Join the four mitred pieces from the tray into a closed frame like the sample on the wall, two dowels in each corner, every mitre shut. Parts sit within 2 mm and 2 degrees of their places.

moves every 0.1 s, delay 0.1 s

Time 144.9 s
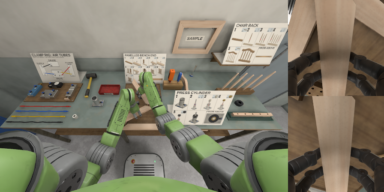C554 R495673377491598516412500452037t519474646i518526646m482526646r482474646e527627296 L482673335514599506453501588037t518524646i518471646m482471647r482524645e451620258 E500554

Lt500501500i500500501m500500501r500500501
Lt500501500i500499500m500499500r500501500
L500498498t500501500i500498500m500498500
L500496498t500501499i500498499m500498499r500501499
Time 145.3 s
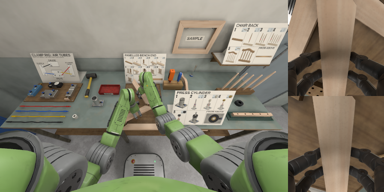C554 R496673377491598516412500452037t519474646i518526646m482526646r482474646e527627296 L482672335514599506453501588042t518527646i518469647m482469647r482527646e451620258 E500554

L500490498t500505500i500496500m500496500r500504500
R500498499500500500500 L501484498t500505500m500497499r500506500
L501474499t500504501i500498500m500499500r500505501
R502496501500499500500 L502468495500502500500i500501500e502495505
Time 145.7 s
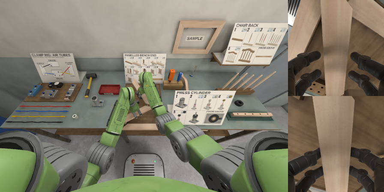C554 R496673378492598517412501452037t519474646i518526646m482526646r482474646e526627296 L482667334514599506453501588050t518532646i518466647m482466647r482531646e451619257 E500554

R509485515501495500500 L507475477500514499500i500501500e499500493
R516474528502490499500 L514487458499527498500e495504480
R516472529505480498500 L517495449499533497500e493504473
R513481520507472497500 L516501450499531496500e492506474
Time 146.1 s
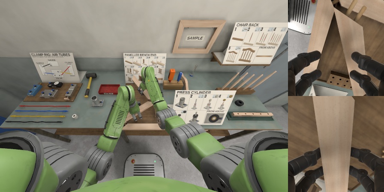C554 R500666386491598518418503443037t519474646i518526646m482526646r482474646e527622300 L486658323517599503476501597050t518533647i518467647m482466647r482533647e450617253 E500554

R511483516508468496500 L511517466499521497500
R511483515509467494500 L505533484
R510483516509467494500 L501541496499503499500
R510486516509468493500 L500538499
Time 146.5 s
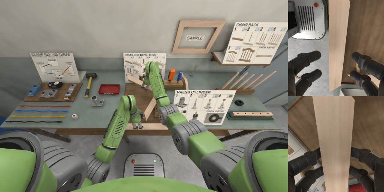C553 R504659394488596526453517413037t519474646i518526646m482526646r482474646e530619305 L489666312520598498501502600050t518533647i518467647m482467647r482533647e447622245 E500554

R510485517509469493500 L500524499
R509485514509471493500
R506488508506481495500
hold
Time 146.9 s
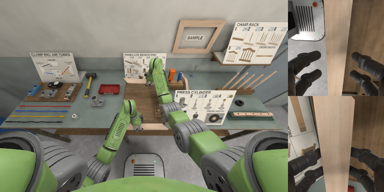C554 R508653400485594532496532405037t519474646i518526646m482526646r482474646e532616307 L489675312521598497502503600050t518533647i518467647m482467647r482533647e446626243 E500554

hold
hold
R500498499
hold
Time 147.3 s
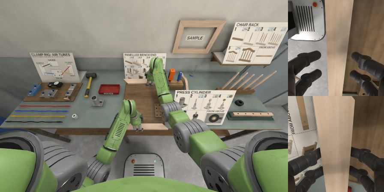C554 R508653401485593533498533405037t519474646i518526646m482526646r482474646e532616307 L489675312521598497502503600050t518533647i518467647m482467647r482533647e446626244 E500554

L500500499
L500500499
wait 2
L500509499
L501518500
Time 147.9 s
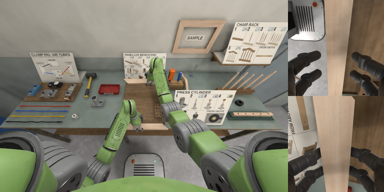C554 R508653401485593533498533405037t519474646i518526646m482526646r482474646e532616308 L489675312521598497502503600050t518533647i518467647m482467647r482533647e446627244 E500554

L501519499
L500516499
L500514499
L500513499
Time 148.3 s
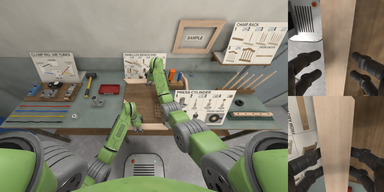C554 R508653401485593533498533405037t519474646i518526646m482526646r482474646e532616307 L489683312520598497502503600050t518533647i518467647m482467647r482533647e446629243 E500554

L500508498
Ri501452472
hold
hold
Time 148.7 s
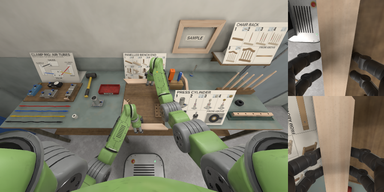C554 R508653401485593533498533405037t519474646i518526646m482526646r482474646e532616307 L489686312521598497502503600050t518533647i518467647m482467647r482533647e446630243 E500554

Lt500495500i500505500m500506500r500495500
hold
Lt500495500i500505500m500506500r500495500
Lt500495500i500505500m500506500r500495500
Lt501500500i500501500m500501500r500495500
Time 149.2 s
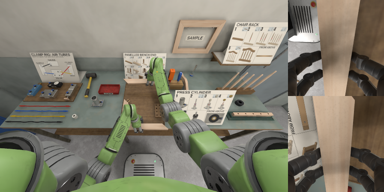C554 R508653401485593533498533405037t519474646i518526646m482526646r482474646e532616307 L489686312521598497502503600041t518528647i518471647m482471647r482529647e446630243 E500554

Lt500486496i500520494m500520493r500481494
Lt500473489i500538483m500539482r500463484
Lt500463481i500550470m500551469r500451471
Lt500464482i500549472m500550471
Lr500452472
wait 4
L500498499
hold
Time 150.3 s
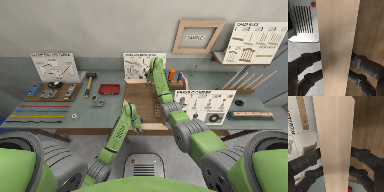C554 R508653401485593533498533405037t519474646i518526646m482526646r482474646e532616307 L489686312521598497502503600037t519526646i518473646m482473646r482526646e446630243 E500554

L500498499
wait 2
R500498498 L499486502502500500500
R500498498500499500500 L498475506504500501500
L496478515508500501500
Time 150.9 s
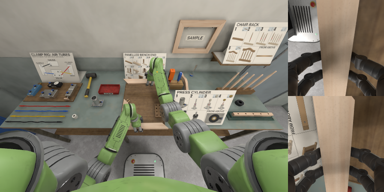C554 R508653401485593532498533405037t519474646i518526646m482526646r482474646e532616307 L489683313521598499502501600037t519526646i518473646m482473646r482526646e446629243 E500554

R500498498 L493487521511500501500
L492492525513500501500
L492494526513500502500
L492494526514500502500
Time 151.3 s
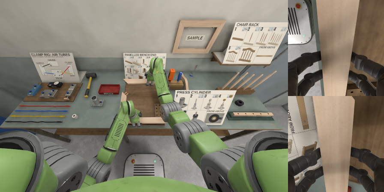C554 R508653401485593533499533406037t519474646i518526646m482526646r482474646e532616307 L486678323520597513502486599037t519526646i518473646m482473646r482526646e446629243 E500554

L492493526514500501500
L492494526514500501500
L493495524514500501500
L496496515509500501500
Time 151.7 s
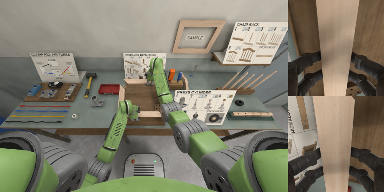C554 R508653401485593533499533406037t519474646i518526646m482526646r482474646e532616307 L483676335519593531502468595037t519526646i518473646m482473646r482526646e446631244 E500554

L498497504504500501500
hold
hold
hold
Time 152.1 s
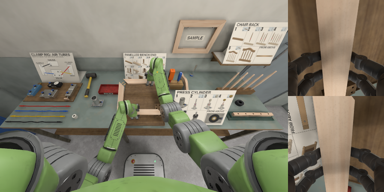C554 R508653401485593533499533406037t519474646i518526646m482526646r482474646e532616307 L482676338519592535502464593037t519526646i518473646m482473646r482526646e446632243 E500554

hold
L501499499501500501500
L501500499
L500499498
hold
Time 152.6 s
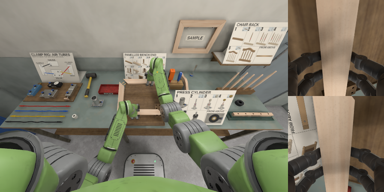C554 R508653401485593533499533406037t519474646i518526646m482526646r482474646e532616307 L482676338518592535502464593037t519526646i518473646m482473646r482526646e446632243 E500554

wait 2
R499498497 L502499500501500500500
R498498496500500501500 L503499502
R498498496 L502498501501500500500
hold
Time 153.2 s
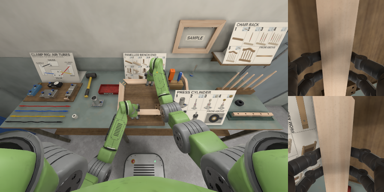C554 R508653400484593533499533406037t519474646i518526646m482526646r482474646e532617307 L483676338519592536502463593037t519526646i518473646m482473646r482526646e446632244 E500554

hold
Ri501452472m501452472r501547474
Ri501452472m501452472r501547474
Ri501452471m501452471r501547473
Ri501452471m501452471r501547473
Ri501452472m501452472r501547474
R500498498i501452472m501452472r501547474 L501498499
R499498497i501452472m501452472r501547474 L501498500
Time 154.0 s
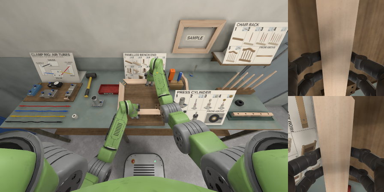C554 R507653400484593533498533406037t519474646i518526646m482526646r482474646e532617306 L483676338519591536502463593037t519526646i518473646m482473646r482526646e446632244 E500554

R498498496i501452471m501452471r501547473 L502498500
R498498496i501452471m501452471r501547473 L502497500
Ri501452472m501452472r501547474 L502497500
R500498498i501452472m501452472r501547474
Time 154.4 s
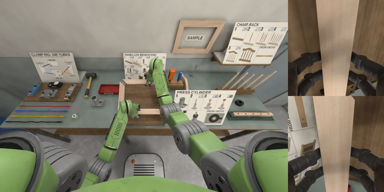C554 R507653399484593533498533406037t519474646i518526646m482526646r482474646e532618306 L484676339519591536502463593037t519526646i518473646m482473646r482526646e447632245 E500554

Ri501452472m501452472r501547474
Ri501452472m501452472r501547474 L500498499
Ri501452472m501452472r501547474
R499499497i501452472m501452472r501547474 L501498500
R497499495i501452472m501452472r501547474 L503497502
R496500494i501452472m501452472r501547474 L504496503
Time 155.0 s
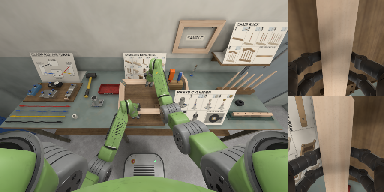C554 R506653399484593533499534406037t519473646i518526646m482526646r482474646e532618306 L484676339519592536502463593037t519526646i518473646m482473646r482526646e447632245 E500554

R495501492i501453472m501452472r502548473 L505495505i501549472m501549472r501453473
R494502491i501453472m501452472r502548473 L506494506
R493503490i502453472m502452472r502548473 L506492507
R494504490i502454472m502452472r502548473 L505492507
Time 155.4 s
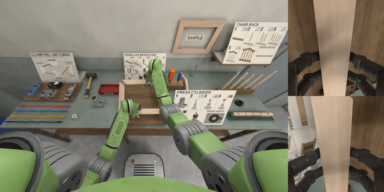C554 R505653399484593534499535406037t518473646i518525646m482526646r482473646e531618305 L485676340519592535502464593037t519524645i518471646m482471646r482524645e447632246 E500554

Ri500454473 L504492506502501500500
R499503494 L501493503t499470484i500553470m500553470
R503501498 L496494499
R505500500 L495496497
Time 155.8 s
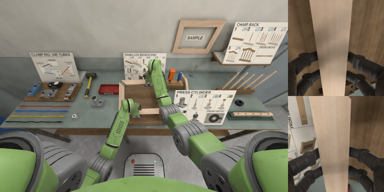C554 R505653398484592535500535406037t518472646i518525646m482525646r482473646e531619305 L486676340519592534502465594037t519522645i518469647m482470646r482523645e447632247 E500554

L497497498
Lt500468484i500551473m500552472
hold
hold
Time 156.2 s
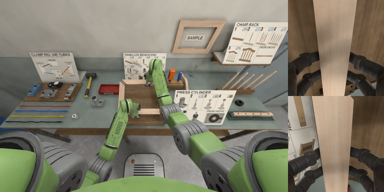C554 R506654399483593533499533406037t518473646i518526646m482526646r482473646e532618305 L484676340519592535502464593037t518523645i518471646m482471646r482524645e447632246 E500554

R500480500508500500500 L499498507511500500500
R499462500517500499500 L498498516520500500500
R498455497521501499500 L498498519523501500500e494504483
R498458494521501499500e500507490 L497498519523501500500e495505484
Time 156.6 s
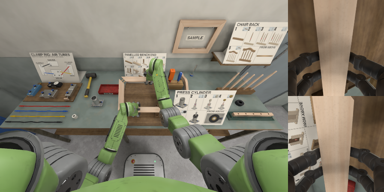C554 R506644399484587548499548412037t519473646i518526646m482526646r482473646e532621302 L484675345520585549502449586037t518524645i518471646m482471646r482524645e446633242 E500554

R498461492521500500500e500519477 L497499520524500500500e496503490
R498465490522500500500 L497500521524500500500
R498468487521501500500i500452472 L498500521524500500500
R498469485521501499500 L498498522524500500500
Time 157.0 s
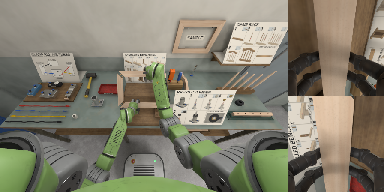C554 R505628397485567572499573432037t518473646i518526646m482526646r482473646e532629292 L483675355521565573502425566037t518523645i518471646m482471646r482524645e444635237 E500554

R498474482521501499500 L498499521524500500500
R498478481520500500500 L497500519522500500500
R499486487513500500500 L498499511515500500500
hold
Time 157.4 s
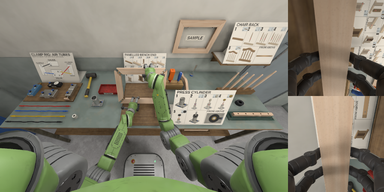C554 R504617391485543589499590456037t518473646i518526646m482526646r482473646e533637279 L482675365521540589502409541037t518523645i518471646m482471646r482524645e444639236 E500554

hold
hold
L500499499
L500499499500500500500t500474489i500540483m500541482r500464482
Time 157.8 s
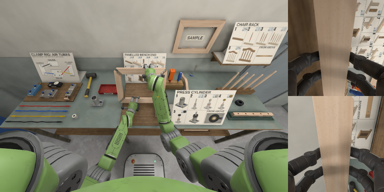C554 R504617391486542590499591458037t518473646i518526646m482526646r482473646e533638277 L482675365521538590502408539037t518523645i518471646m482471646r482524645e444639236 E500554

L500498498t500491497i500515497m500515497r500486496
L499498497t500501500i500500501m500500501r500500501
Lt500501500i500499500m500499500r500501500
Lt500501500i500499500m500499500r500501500
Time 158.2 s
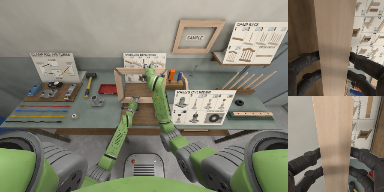C554 R504617391486542590499591458037t518473646i518526646m482526646r482473646e533638277 L482675365522539589502408540041t518525645i518469647m482469647r482526646e444639237 E500554

L500499498t500502499i500499499m500499499r500501499
L500498496t500506500i500496499m500496499r500507500
L498496490t500507500i500496499r500507500
L497493484t500506502i500496500m500497500r500506501
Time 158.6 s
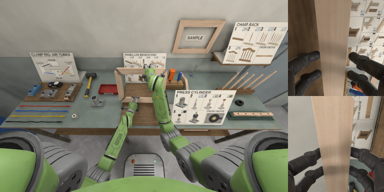C554 R504617391486542590500591458037t518473645i518526646m482527646r482474646e533638277 L482674364521539590502408539049t518530645i518465646m482466646r482529646e444639236 E500554

L495489475t500503501i500499500m500501500
R500497496500500501500 L491487470499499502500i500502500r500502500
R501498491504500501500 L477494475491495510500r500501500
R502498486508500501500 L461500485482491518500
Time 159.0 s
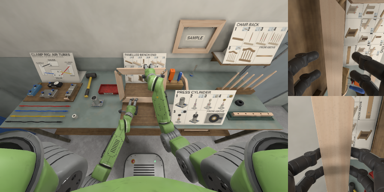C554 R504617391486541590500591459037t518474645i518526646m482527647r482474646e533638277 L478670354519541589504409541054t518534646i518464646m482465646r482534647e440637227 E500554

R502499484510500502500t500535484i500452472m500450470r500546474 L451499493475490521500t500501500
R502499485511500502500 L446494497472490520500
R502500485511500502500 L444486500470490516500
R502499484511500502500 L444478503469491512500
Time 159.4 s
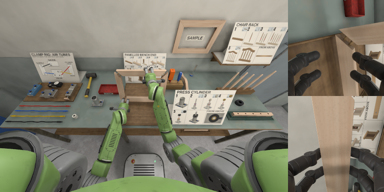C553 R504617385486526596500596474037t518474645i518526646m482527647r482474646e536643267 L456670352492571570519432571053t518535646i518465646m482466646r482534647e443633231 E500554

R501499483511500502500i500452471m500451471 L446470509469492506500
R501499484511500502500 L450463514469493501500
R501499485512501501500 L457457521472494496500
R501499486511500501500 L464454526475494492500
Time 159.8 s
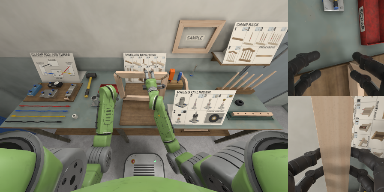C553 R505617379486510599499599490037t518474645i518526646m482527646r482474646e540646256 L434658356482593533515469594054t518535646i518465646m482466646r482534647e447624257 E500554

R500499490507500502500 L472454531481495489500
R501498495503500502500 L480456534486496488500
L489460536489496488500
L498462537492496487500
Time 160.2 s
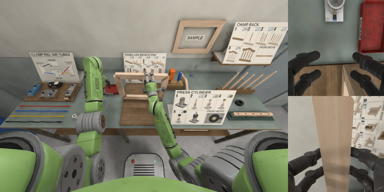C554 R505617375486502599498600498037t518474645i518526646m482527646r482474646e543647249 L424641369496600506506494600054t518535646i518465646m482466646r482534647e440603288 E500554

L513471527496497490500
L529484513e507484515
R501497497501500502500 L529495501
hold
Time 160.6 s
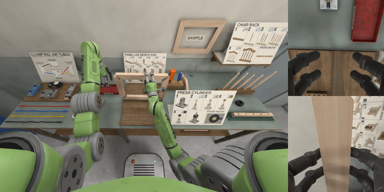C554 R505617375487502599499600498037t518474645i518526646m482527646r482474646e543647248 L432633378507600499502500600054t518535646i518465646m482466646r482534647e438588303 E500554

L504499498
hold
hold
L500500499
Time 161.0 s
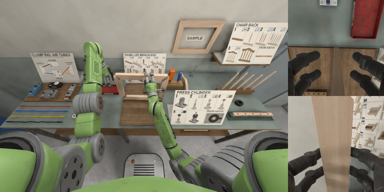C554 R505617375486501599498600498037t518474645i518526646m482527646r482474646e543647249 L433632379507600500502500600054t518535646i518465646m482466646r482534647e439589304 E500554

hold
hold
hold
hold
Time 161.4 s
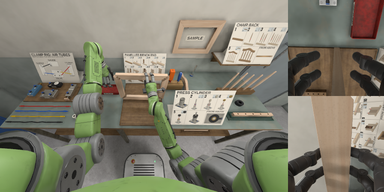C554 R505617375487501599498600498037t518474645i518526646m482527646r482474646e543647248 L433633378507600500502499600054t518535646i518465646m482466646r482534647e439589303 E500554

hold
R502504499500498503500 L512501498
R503510499500497504500 L523502498
R503510498 L529502497
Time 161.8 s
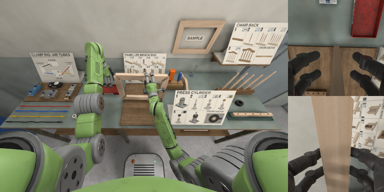C554 R505619375485501599496600498037t518474645i518526646m482527646r482474646e544647248 L437633378507600500502500600054t518535646i518465646m482466646r482534647e440589303 E500554

R502505498 L530501498
R501503498 L529501498
R500503498 L526501498
R500501498 L516500498500500499500
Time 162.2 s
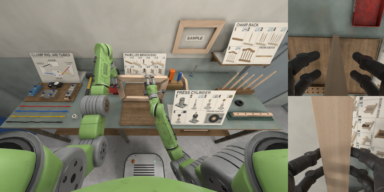C554 R505623375484501599496600498037t518474645i518526646m482527646r482474646e544647246 L449634378506600500502499600054t518535646i518465646m482466646r482534647e446592303 E500554

L506500498
R500499499
L500499498
Rt501534485i500452470m500451470r500546475
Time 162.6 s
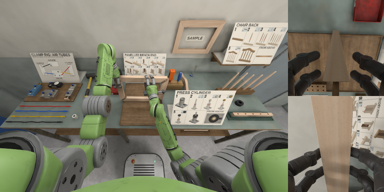C554 R505623375484501599496600498037t518473645i518526646m482527646r482474646e544647246 L451635378507600500502500600054t518535646i518465646m482466646r482534647e447592303 E500554

hold
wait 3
R500499498500500501500t500519494i500473489m500471489r500526491 L492501498500500503500t500495500i500505500m500505500r500494500
R500498498t499500500i500499500m500499500r500501500 L484504498500500504500t500489500i500511500m500511500r500489500
Rt500499500i500501500m500501500r500499500 L487503498500500503500t500498500i500501500m500501500r500498500
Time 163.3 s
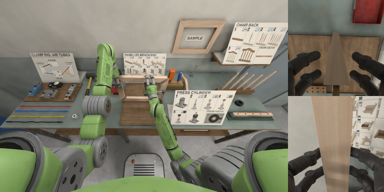C554 R505623375484501599496600498038t519473646i518527646m482528647r482474646e544647246 L449635378505600500502500600049t518532646i518467646m482468646r482531647e446592303 E500554

Rt500498500r500499500 Lt500490498i500515497m500515497r500485497
Rt501498500i500500499m500500499r500498500 L500499498500500501500t500498500i500502500m500502500r500498500
Rt500497500i500501500m500501500r500498500 Lt500496501i500504501m500504501r500497501
Rt500492500i500509500m500508500r500491500 Lt500493499i500510498m500510498r500489497
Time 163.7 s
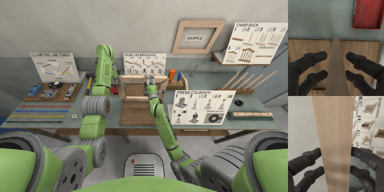C554 R505623375484501599495600498044t519470646i518530646m482531647r482471646e544647246 L446636378503600500502500600032t518524646i518476646m482477646r482523646e446592303 E500554

R503499499498500500500t500489500i500513500m500512499r500488500 L500499499t500479492i500529488m500529488r500470487
R513499501486501499500i500511500m500510499 Lt500501501i500499501m500498501r500502501
R523498502472502498500t500496501i500505500m500504500 Lt500508503i500489504m500494502r500507502
R526497503466501497500 Lm500493502r500508502
